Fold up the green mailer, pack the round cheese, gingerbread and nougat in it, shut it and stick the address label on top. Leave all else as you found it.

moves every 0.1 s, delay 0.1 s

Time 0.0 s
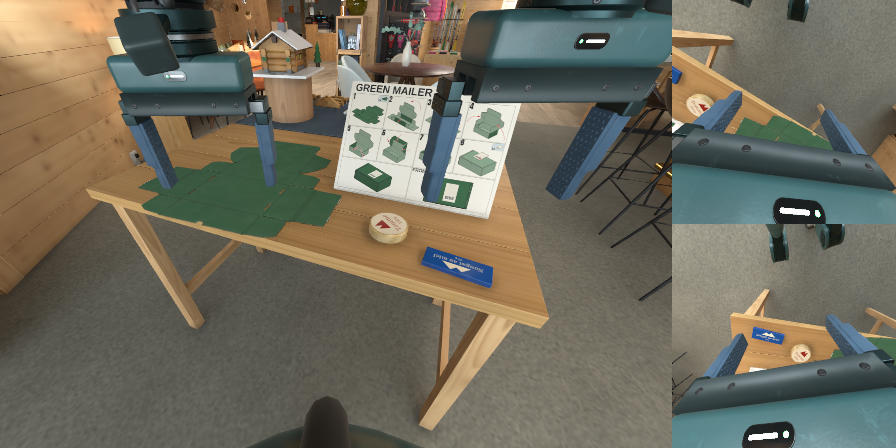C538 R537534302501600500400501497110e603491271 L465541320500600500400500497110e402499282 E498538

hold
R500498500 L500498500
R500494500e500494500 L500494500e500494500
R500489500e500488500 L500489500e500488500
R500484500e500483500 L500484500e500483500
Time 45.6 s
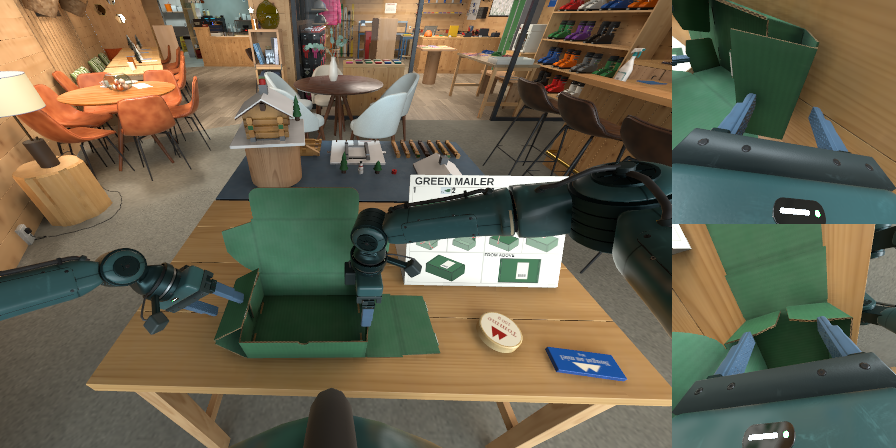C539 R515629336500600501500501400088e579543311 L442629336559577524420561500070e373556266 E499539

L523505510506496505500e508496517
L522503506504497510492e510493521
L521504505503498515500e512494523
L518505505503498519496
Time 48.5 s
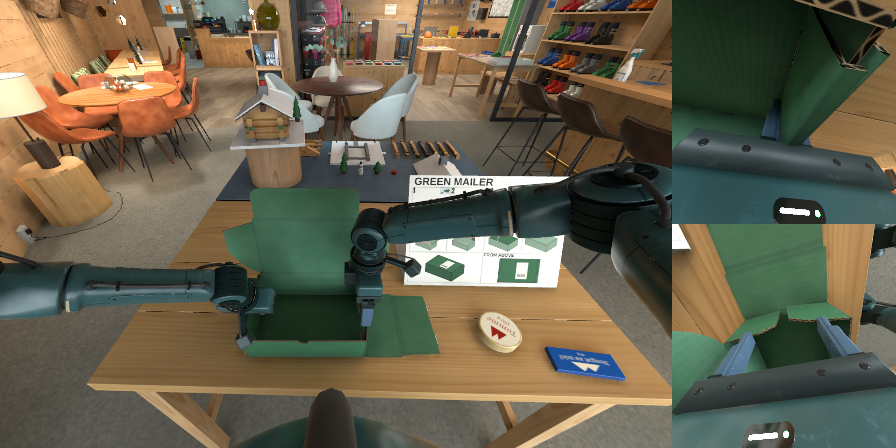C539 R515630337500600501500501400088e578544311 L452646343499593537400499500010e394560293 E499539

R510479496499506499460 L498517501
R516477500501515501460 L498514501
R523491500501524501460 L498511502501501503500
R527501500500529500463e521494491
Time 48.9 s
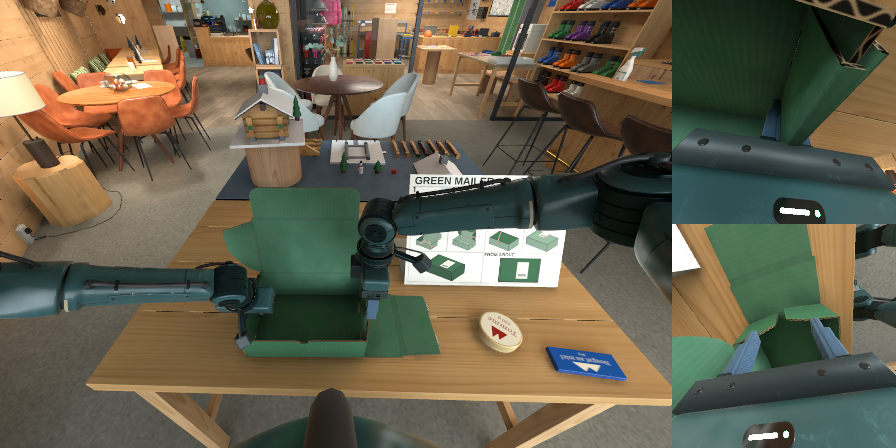C539 R521622334500600501484501401062e587539308 L452646343499593536400499500010e394559292 E499539

R528504500499529500500
R528504499500529500500
R528504499500529500500
R527505499500529500500
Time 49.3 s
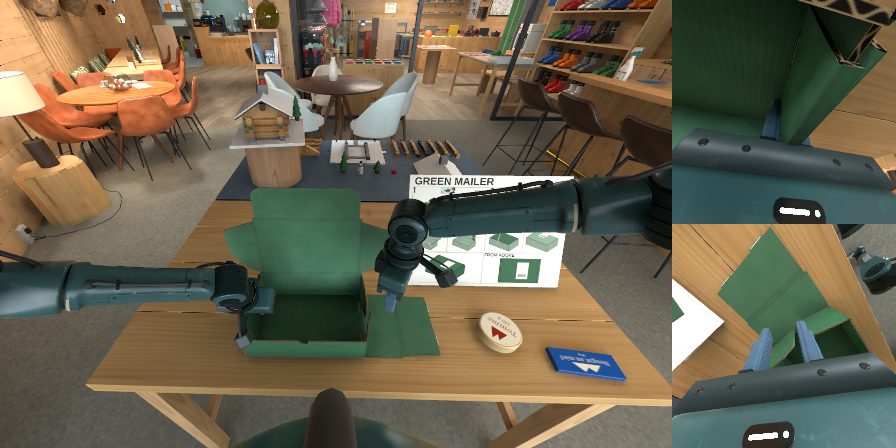C539 R533624333500600501443501418029e596539303 L452646343499593536400499501010e394559292 E499539

R525507499500529500500
R524510499499529501500e516502489
R524514500499529503500
R525518501499528505500 L497510501
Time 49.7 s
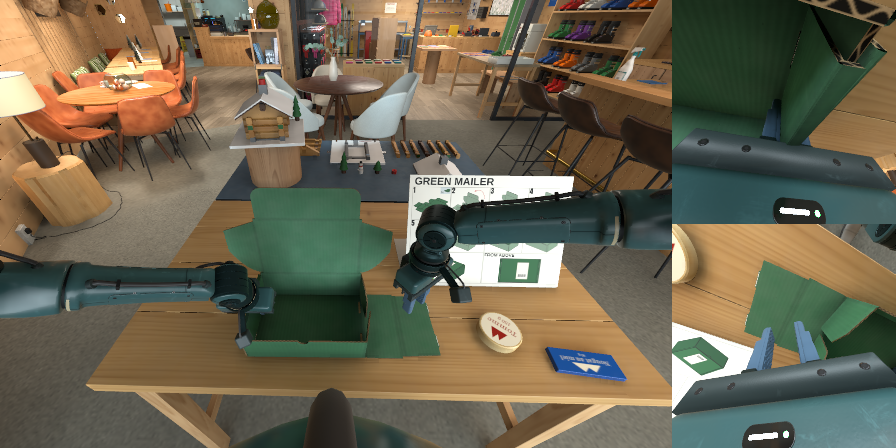C539 R544626332499600500413499451029e604540297 L452646343499593536400499501010e394559292 E499539

R524523500498527506500
R521524501498526507500
R517522501498523506500
R511516501499515504500
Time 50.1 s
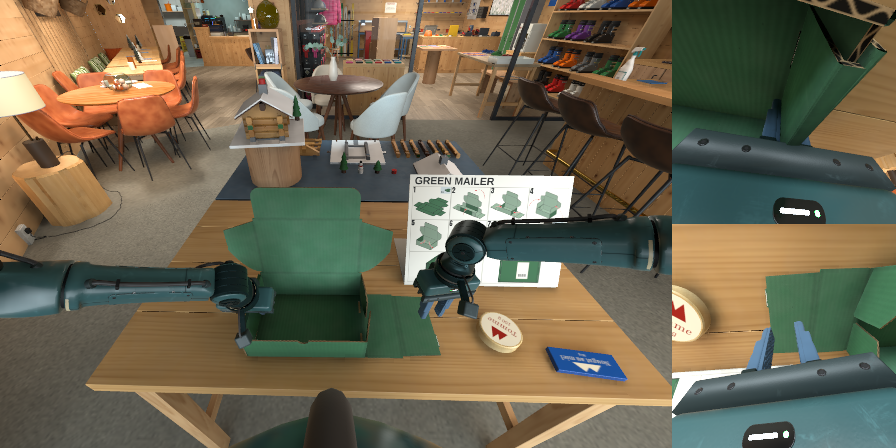C539 R554636332489599500401489490029e612546290 L452646343499593536400499501010e394559292 E499539

R505509501500508502500
hold
hold
hold
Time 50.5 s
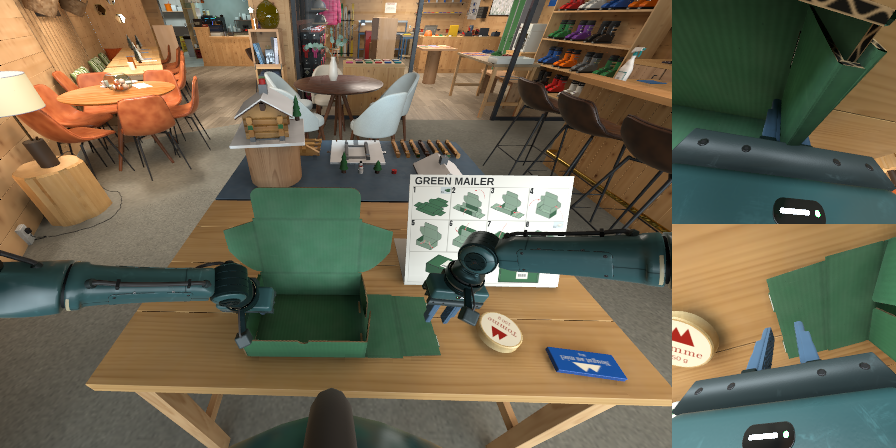C539 R556639332487599501401487501029e613547289 L452646343499593536400499501010e394559292 E499539

hold
hold
R500502502
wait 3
R499515501499501501500e496503504
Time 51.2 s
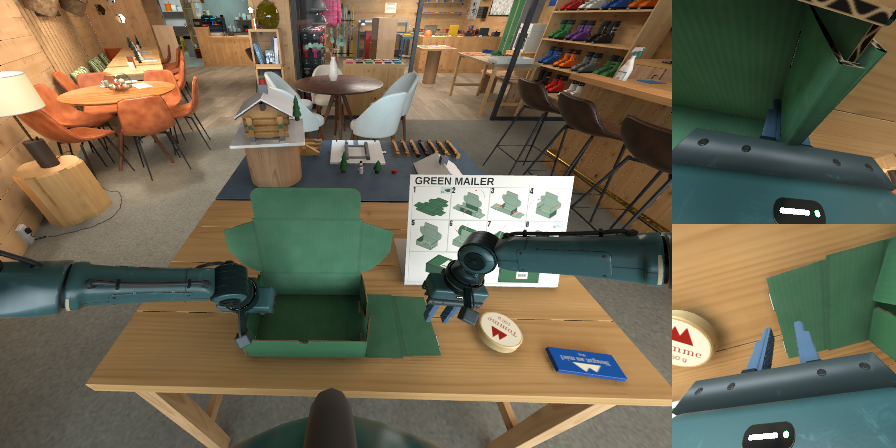C539 R557639333487599501401487501029e613548289 L452646343499593536400499501010e394559292 E499539

R499528501
R499525501
R499516501
R500512501
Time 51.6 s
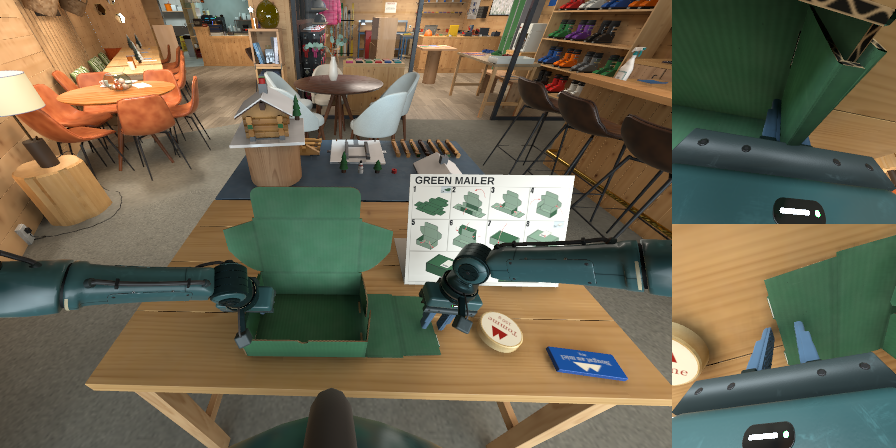C539 R556648332486599500401486502029e610551292 L452646343499593536400499501010e394559292 E499539

R500511501
hold
R501511501
hold
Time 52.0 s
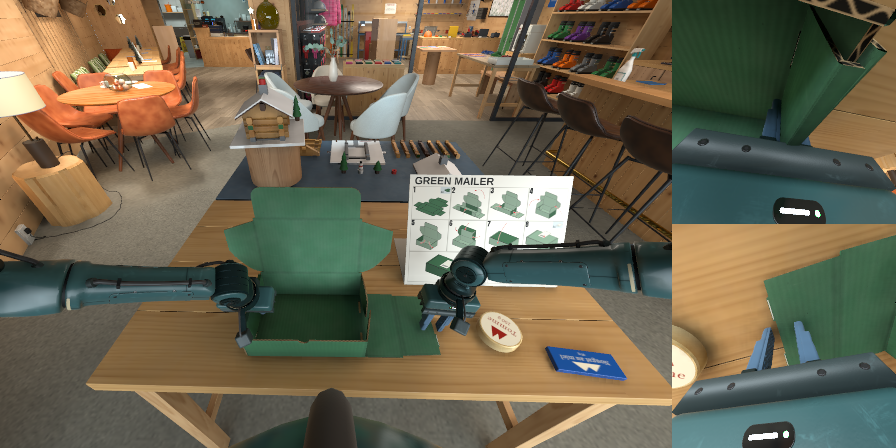C539 R556648333487599500401487502029e610552293 L452646343499593536400499501010e394559293 E499539

hold
R492508501
R484505501
R484504501
R489502501
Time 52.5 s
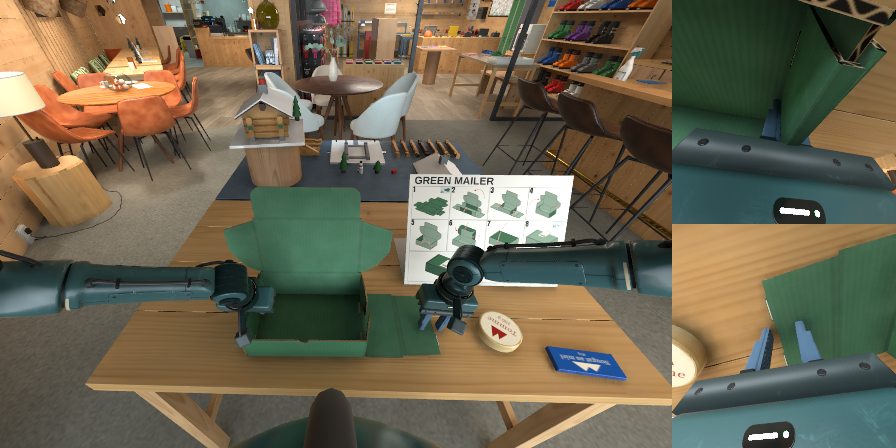C539 R553648333488599500401488502031e608552294 L452646343499593536400499501010e394559292 E499539

R492497500500500500500
R491491500500499496500
R489484500499499488500
R486481501499500481500
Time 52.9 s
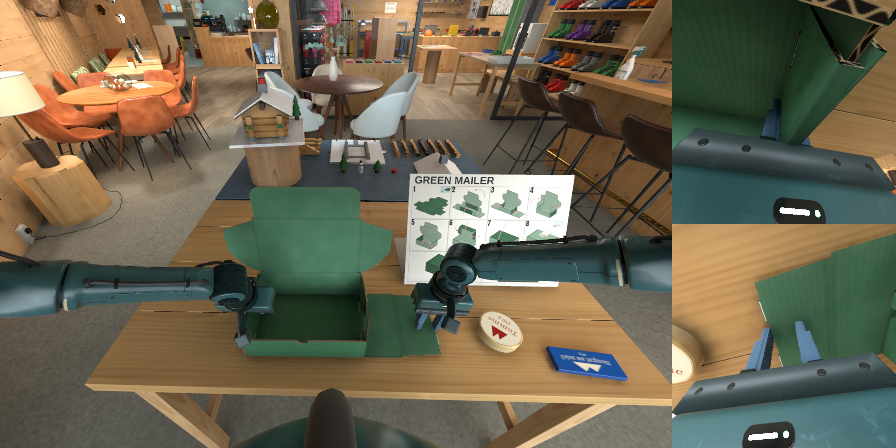C539 R553646332496600500400496502032e604549297 L452646343500593536400499502010e393559292 E499539

R483481501499500477500e457486529
R481483501500499475500e447487530
R480487501500499475500
R482489501500500481500
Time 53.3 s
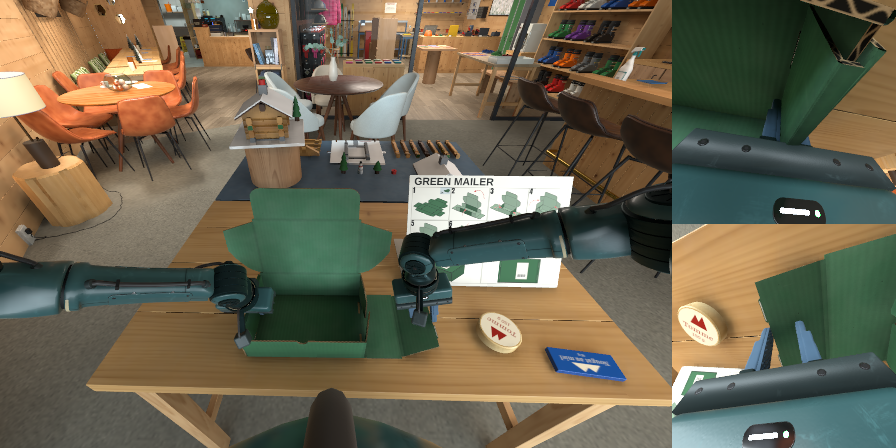C539 R549639333534594499406534502032e584545309 L452647343500593536400499502010e394560292 E499539

R494489501500500503500
R510490500500499524468
R524497500500500529500
R528506500500500526500
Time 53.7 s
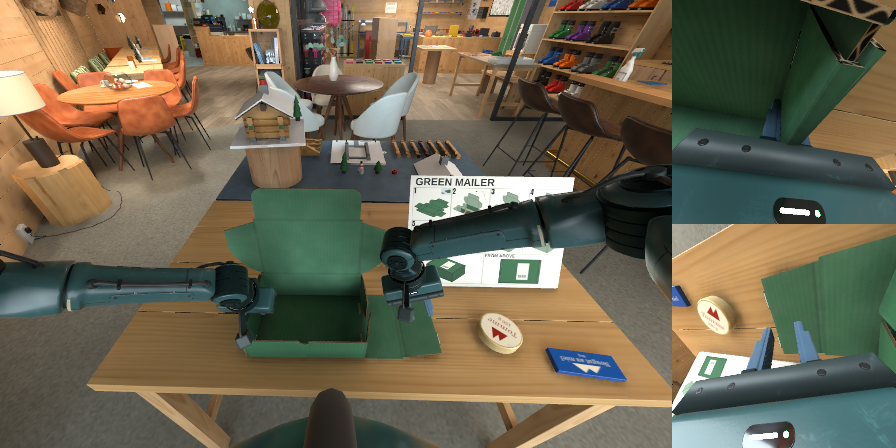C539 R550634332525597499403525501022e598543302 L452647343500593536400499502010e394559292 E499539

R529512500500500524500
R527515501500500523500e540511463
R515529501500500525500e526517472
R500540501501500527500
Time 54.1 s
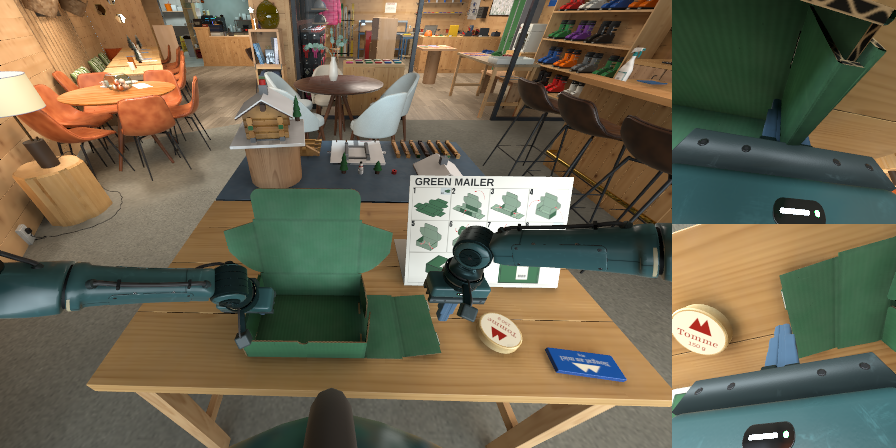C539 R562639332488599499401488502000e615548287 L452647343500593536400499502010e394560292 E499539

R494530502501500523500
R492512502501501516500
R489503501501500508500
R486501500
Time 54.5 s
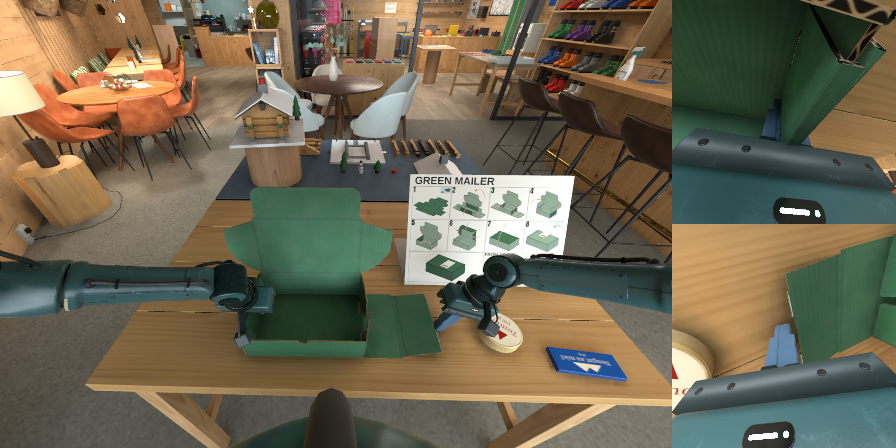C539 R560648333460592501408460502000e618555283 L452646343500593536400499502010e394559292 E499539

R485496501499500500500
R484489501499500499500
R480482501500500497500
R478480501500500497500
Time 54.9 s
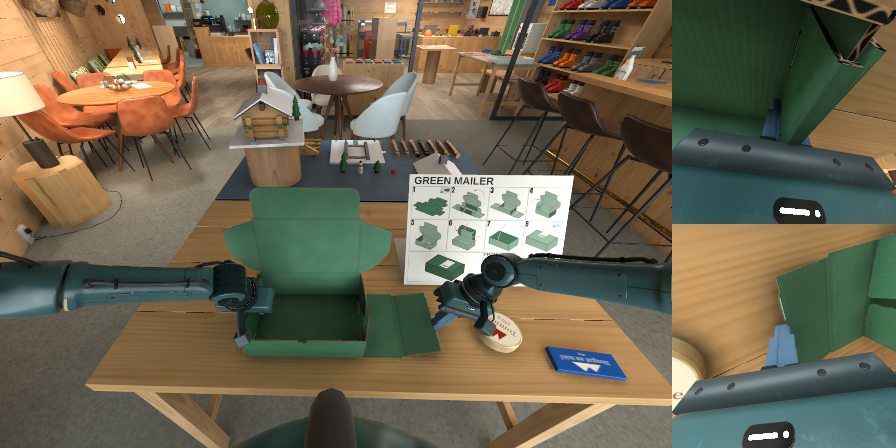C539 R557645333462592501408462502000e617553284 L451646343500593536400499502010e393559292 E499539

R482489500
R492499500499500499500
hold
hold
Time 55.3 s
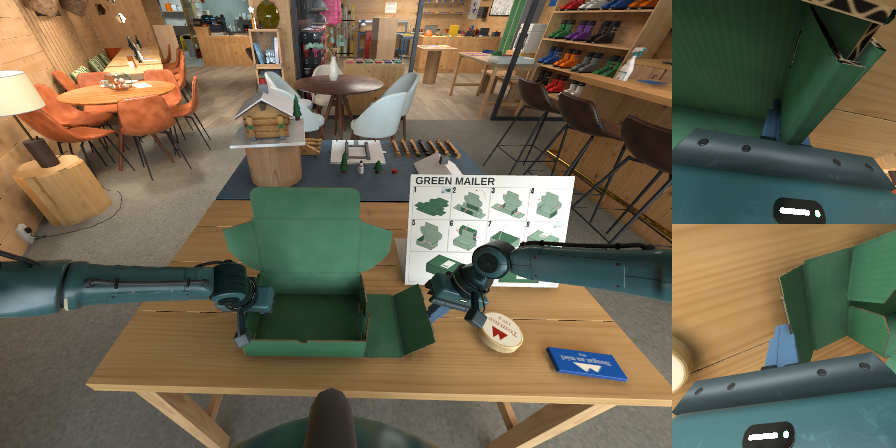C539 R552640333464593501407464502000e616551285 L452646343500593536400499502010e394559292 E499539

R494494500500500499520e498495503
R490487500500500498540e497490505
R487484500e496490506
R486485500499500500540
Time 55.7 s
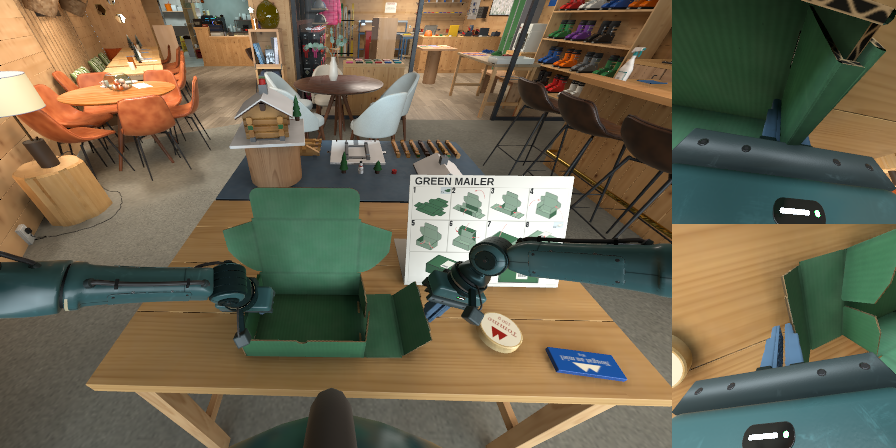C539 R550636333465594501406465502014e615548287 L452646343500593536400499502010e394559292 E499539

R482485501499500501539
R478485501500500502540
R474487502503501504535
R472491502507503507529
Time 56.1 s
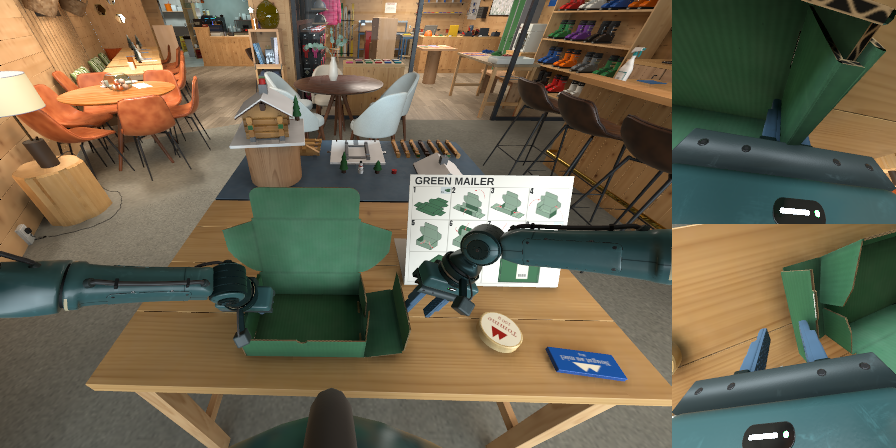C539 R541629333463593502407463502050e614546289 L452646343500593536400499502010e394559292 E499539

R469497502509504512500
R469502503510505515500
R475506509510506515500e499512499
R481509515509506513495
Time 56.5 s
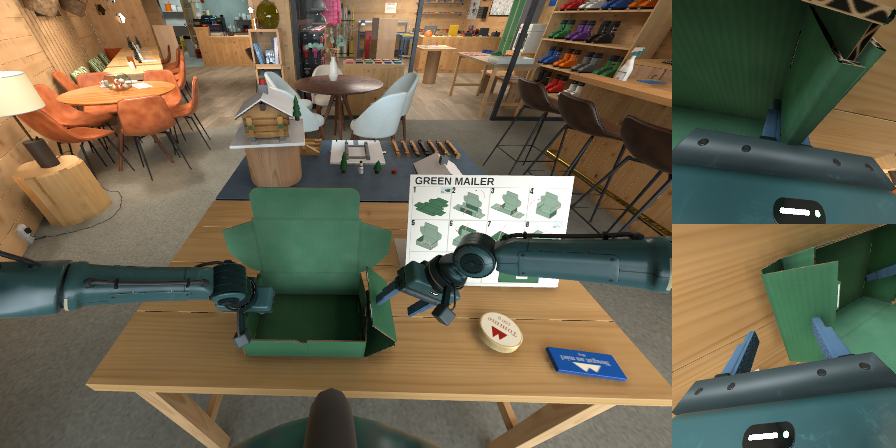C539 R528628334447583517416446502075e614550288 L452646343500593536400499502010e394559292 E499539

R482509516508506507500
R479508514508506501492
R476505510506504495500
R477503507504503490493
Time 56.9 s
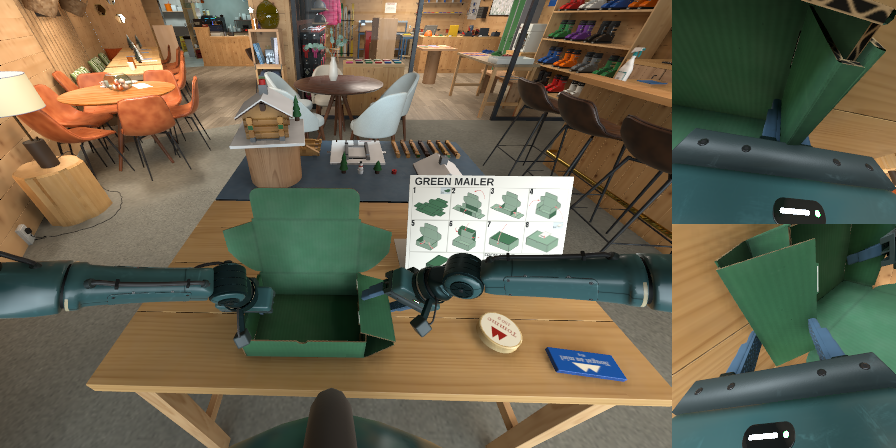C539 R520631339443576531420439501062e609556292 L452646343500593536400499502010e394559292 E499539

R480503506504503485500
R483504507504502481496
R488505508502501476500
R494506510500501474490
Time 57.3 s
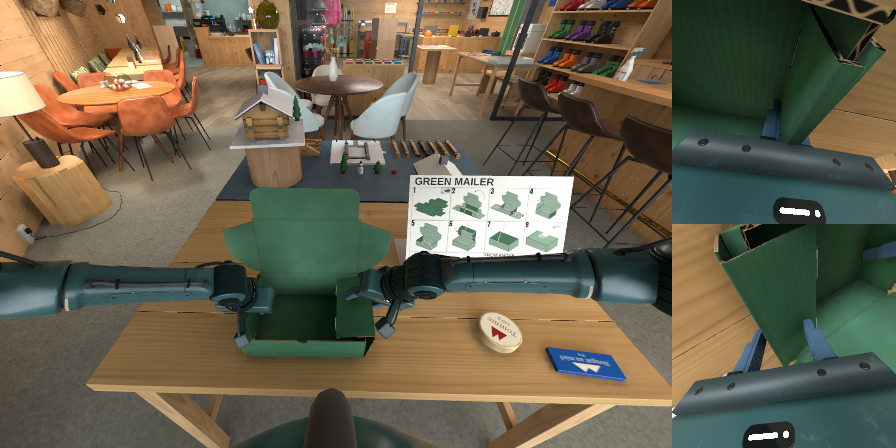C539 R511632341463585537408460501053e595558302 L452646343500593536400499501010e394559292 E499539

R500509509500501479490
R502512507500500485489e475496512
R505514505500500490500e483500507
R504514503500499493490e488502504
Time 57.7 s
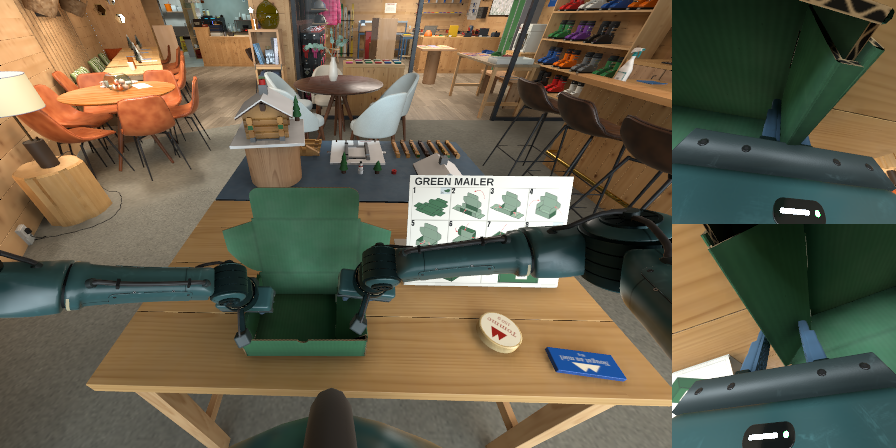C539 R511635344490592538401488503035e583556308 L452646343499593536400499501010e394559292 E499539

R506514502499500493490
R505515501499500494490
R506520498499500495490
R506524495499500496490
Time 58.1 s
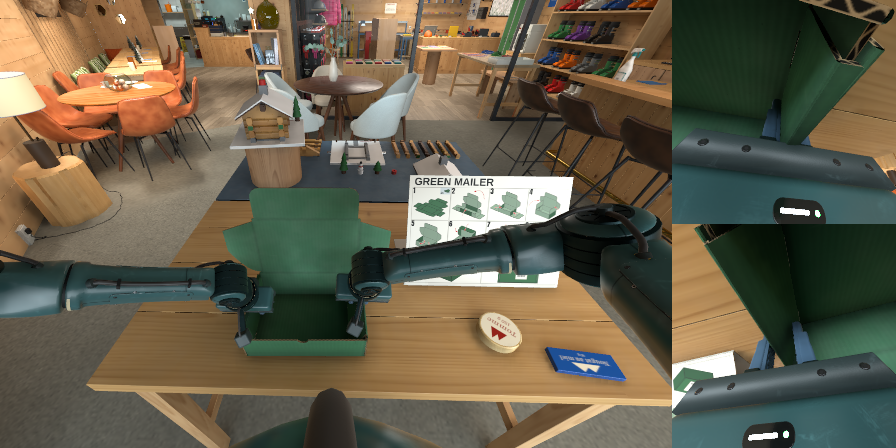C539 R513639345498592538400497502020e580557309 L452647343499593536400499501010e394559293 E499539

R507522495498500496490
R505518496498500496500
R503514498499500496496
R503514498
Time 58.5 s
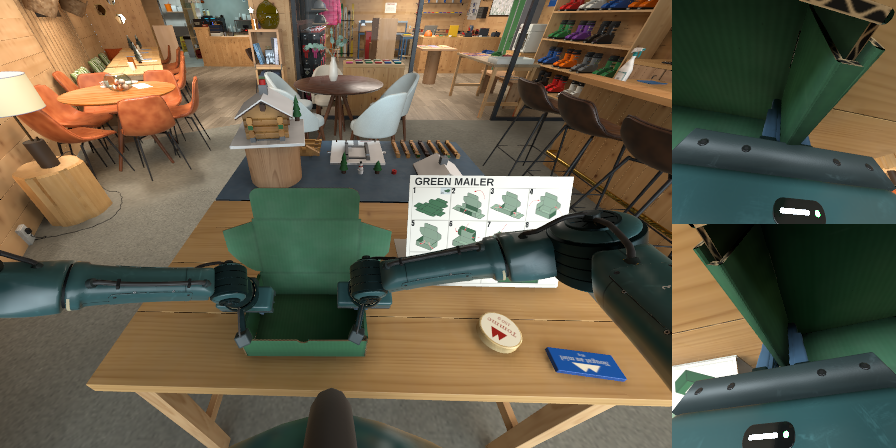C539 R514643344502592538400501502012e579559309 L452646343499593536400499501010e394559292 E499539

R502516498498501498496
R502517498
R502519499
R502520499
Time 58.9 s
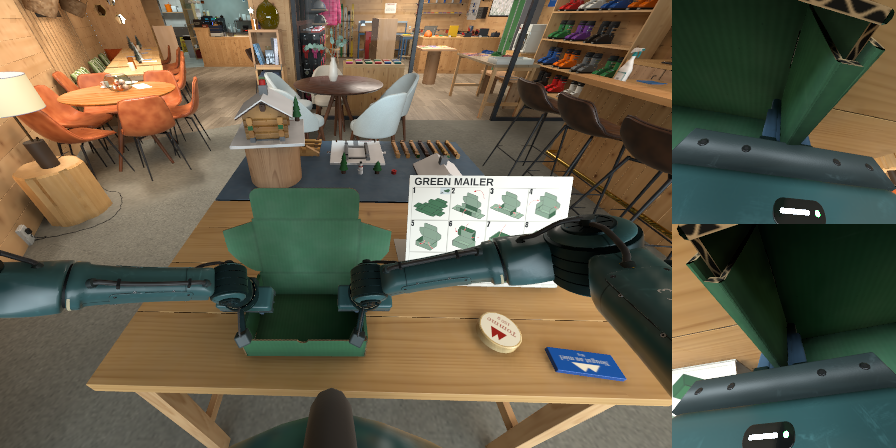C539 R514646344500593538400500501010e579560309 L452647343499593536400499501010e394559293 E499539

R502523499
R502525499
R502524499
R502523500
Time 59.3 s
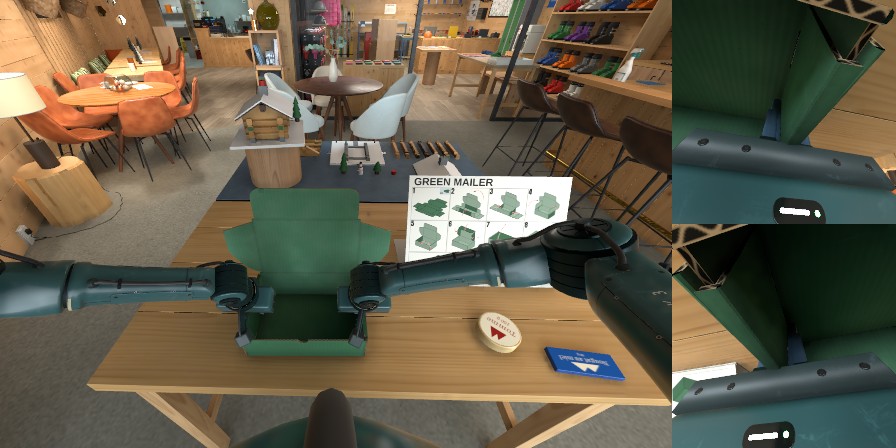C539 R514647344501593537400500502010e578561309 L452647344499593536400499501010e394560293 E499539

hold
hold
hold
hold
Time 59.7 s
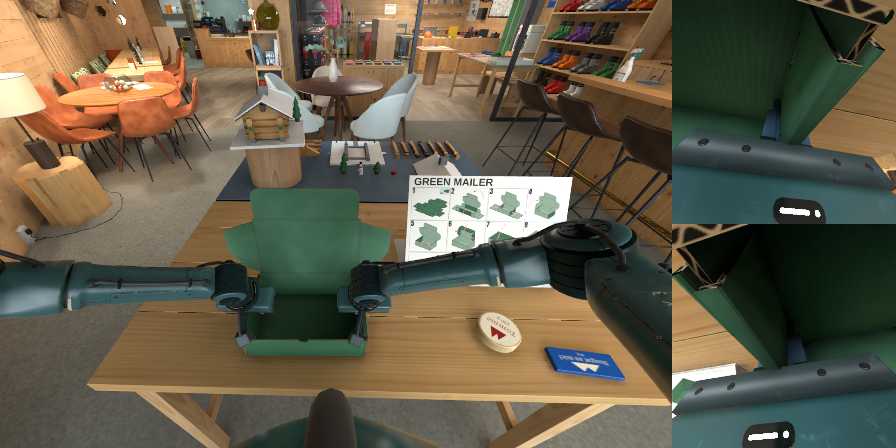C539 R514647344501593536400500502010e578561309 L452647344499593536400499501010e394560293 E499539

hold
R502511500501501497516e493502502 L499506499502500503516
R502497500e496494503 L499497499
R501472497e503482503 L499472496
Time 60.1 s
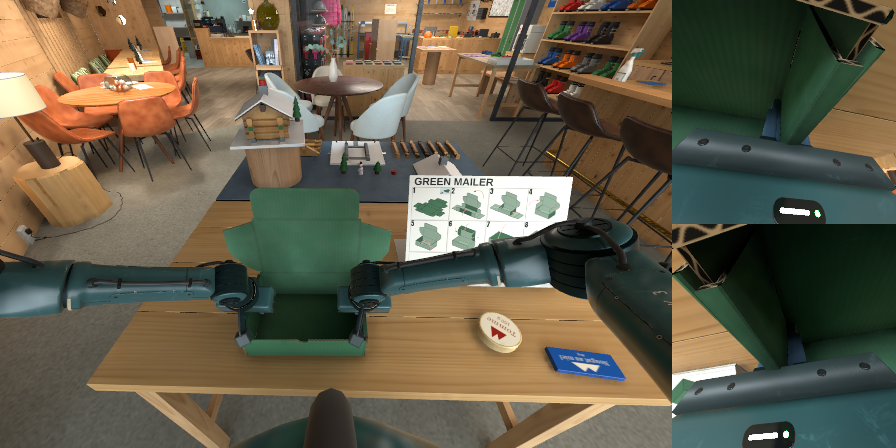C539 R515646342501594535400501502016e579559308 L452646343499593536400498501016e394559292 E499539

R503446494503500497540e510469502 L499445493502499502530e487471495
R513441488502500498540e521465497 L498432491e486465493
R525450485500501499540e530470490 L496432491e483467489
R543470482499500500540e544478481 L491434491501500500500e481469483
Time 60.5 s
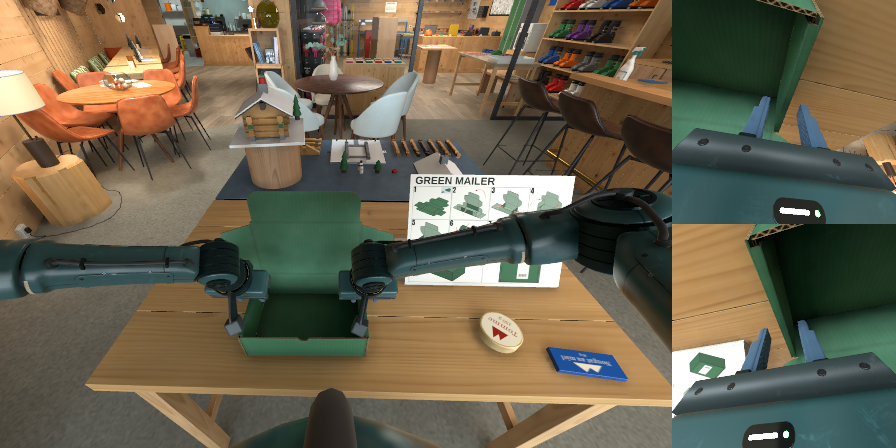C539 R518625339503593538400503502048e588546307 L452622340497593538400497501048e388545288 E499539

R557488480499500500540e554487470 L487435490502499499500e480471478
R565500480498504500540e556495462 L486434488502499499500e483474477
R566506482496508501539e552499457 L486434488501499499500e485477477
R565512486494514502500e545502456 L485435489501499499500e487478477
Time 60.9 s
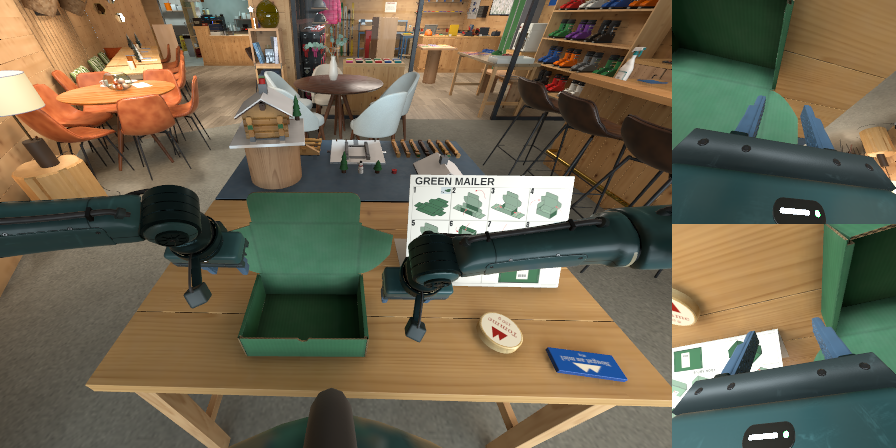C539 R543620331504593536400502506084e611543291 L446594335498591541400498500050e380534278 E499539

R565517489493518503500e537503457 L485434489501499499500e489479478
R565520490492520503500e530504458 L485434489501499499500e492480480
R563520491492520504500e525505460 L487438490501500499500
R559518492493518504500e519503465 L492462493
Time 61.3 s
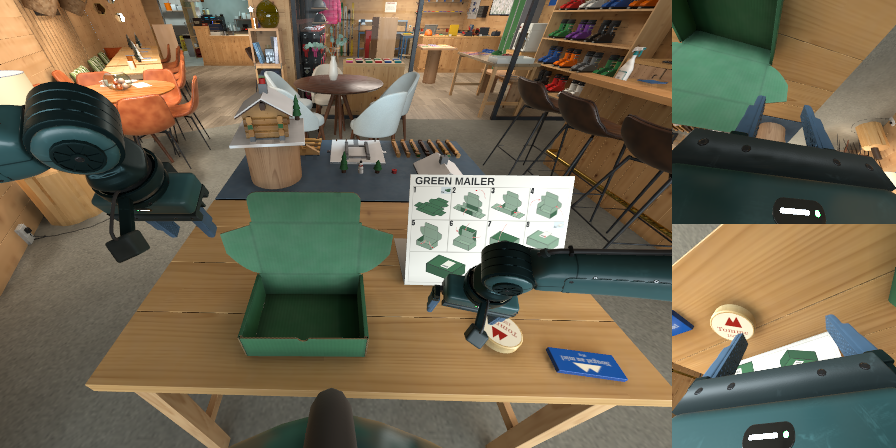C539 R571627326508597524405500532109e625544272 L440565331499590543400500498050e376525269 E499539

R552515493494516502500e513501473 L497487497500500500500
R535510496496511501500
R517506498498505501500
R506503499
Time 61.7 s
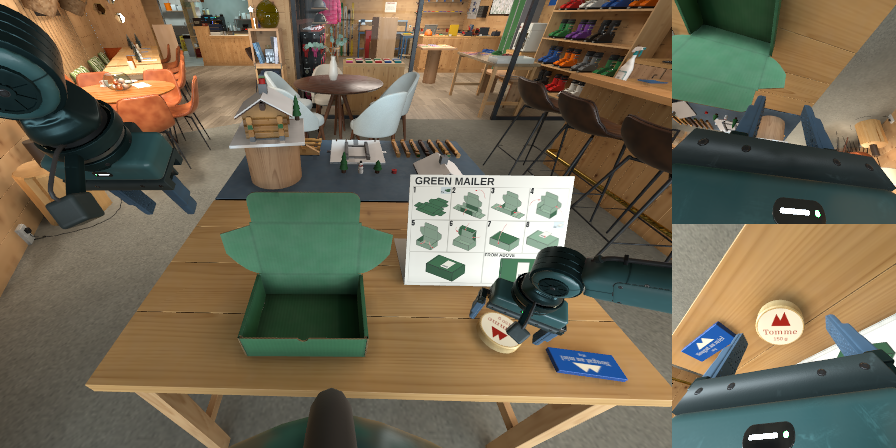C539 R591633324508599515414500550109e629545264 L439558330499590543400500498050e376525269 E499539

hold
R500500500
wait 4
R500500499 L499500500
hold
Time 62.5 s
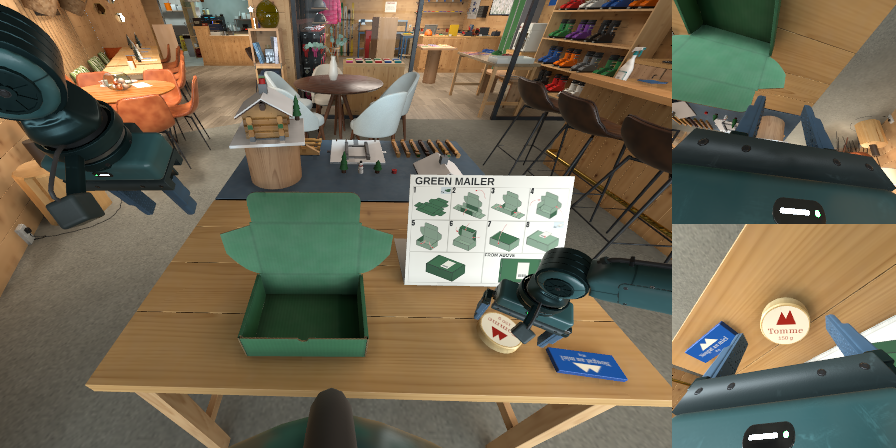C539 R591633323508599515414500551109e629545264 L438558330499590543400500498050e376525268 E499539

R500500500500501500500
R500500500
hold
R503509504
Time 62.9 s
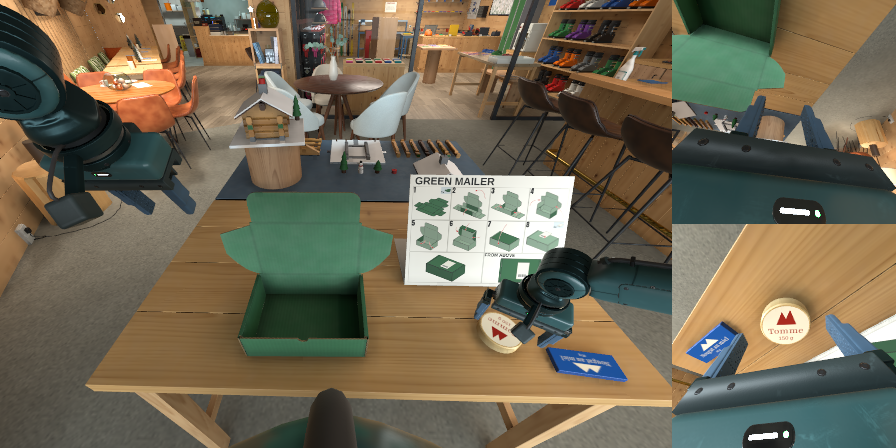C539 R591633323508599515414500551109e629545264 L438558330499590543400500498050e375525268 E499539

R508524513500500499500
R509533515
R506531510
R502520505501500500475
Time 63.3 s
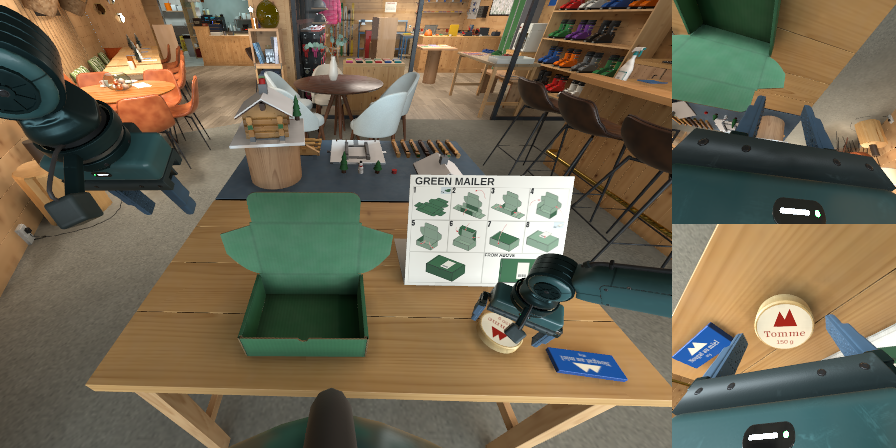C539 R594643328509599514414501551109e626549270 L438558329499590543400500498050e375525268 E499539

R500509502 L500500499
hold
R500500500
hold
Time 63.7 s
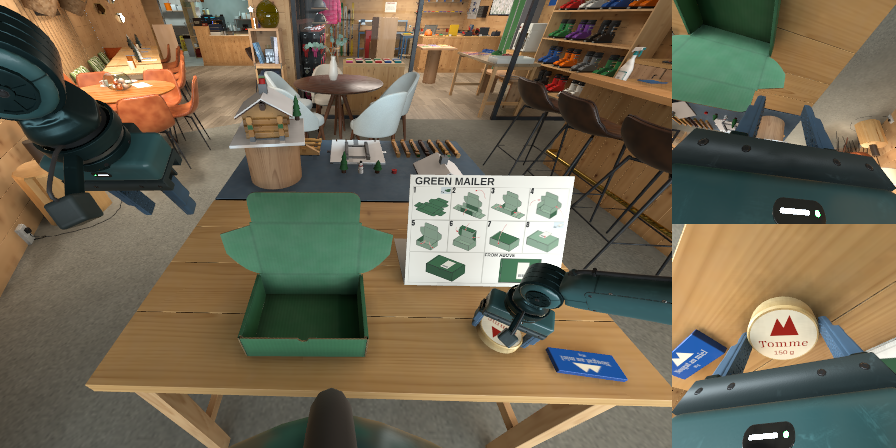C539 R595647329509598515414500551088e626550271 L438558329499590543400500498050e375525268 E499539

R500500500500500500495
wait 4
R495483497500499500500e503491496
R487466495500498500500
R469464498500492500500
